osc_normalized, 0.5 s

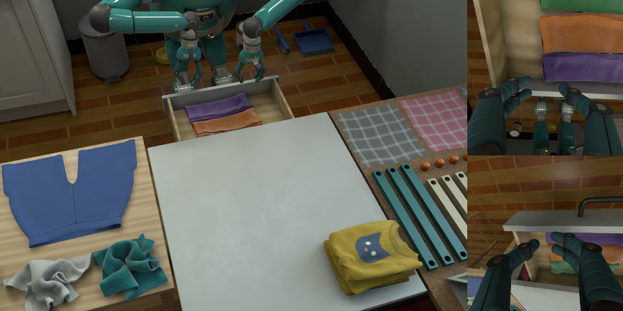R 463 -141 810, 24 -15 -96, 3 99 -15, 18, tips 0 -18 145, 12 17 147, -12 18 147. L 519 91 819, -1 0 -100, 0 -100 0, 43, tips 0 31 145, 12 -29 147, -12 -29 146. Base. Camera 1729 -359 1993, -58 19 -79, 28 96 2

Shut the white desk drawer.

[-0.159, -0.045, -0.191, -0.115, -0.373, 0.017, 1.00, 0.000, 0.048, 0.000, 0.000, -0.052, 0.001, 0.000, -0.045, 0.001, 0.000, 0.000, 0.000, 0.000, 0.000, 0.000, 0.32, 0.000, 0.000, 0.000, 0.000, 0.000, 0.000, 0.000, 0.000, 0.000, 0.000, 0.000, 0.000]
